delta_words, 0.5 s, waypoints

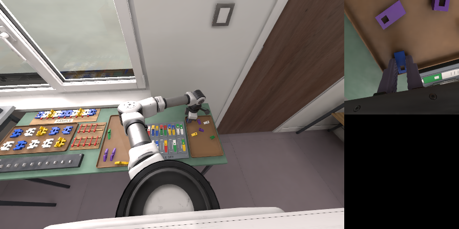R 115 698 484, -11 99 1, -5 1 -100, 16. Base. Camera 720, 0 79 61, 100 0 0

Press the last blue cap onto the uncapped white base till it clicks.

R left 43 up 43 near 31 ccw 18 tipright 1 close 16 B500500500
